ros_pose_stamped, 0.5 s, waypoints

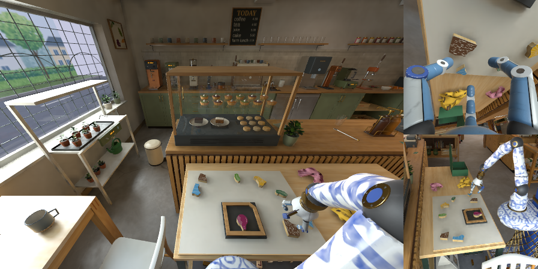R 360 -293 937, 23 -20 -95, 94 -22 27, 73, tips 0 -44 146, 38 22 147, -38 22 147. Base. Camera 30 150 1581, 85 -1 -52, -1 -100 0
pose: {position: {x: 0.3596, y: -0.2934, z: 0.9373}, orientation: {x: 0.781, y: 0.606, z: 0.029, w: 0.149}}
gripper: {position: 0.0726}
thumb: {thumb_x: 0.0000, thumb_y: -0.0443, thumb_z: 0.1464}
index: {index_x: 0.0385, index_y: 0.0222, index_z: 0.1467}
middle: {middle_x: -0.0383, middle_y: 0.0220, middle_z: 0.1468}
base: {forward: 0.0000, left: 0.0000, turn_left: 0.000}

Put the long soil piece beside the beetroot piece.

pose: {position: {x: 0.3447, y: -0.3005, z: 0.8724}, orientation: {x: 0.746, y: 0.662, z: 0.001, w: 0.069}}
gripper: {position: 0.0725}
thumb: {thumb_x: 0.0000, thumb_y: -0.0444, thumb_z: 0.1463}
index: {index_x: 0.0384, index_y: 0.0221, index_z: 0.1468}
base: {forward: 0.0001, left: 0.0000, turn_left: 0.000}
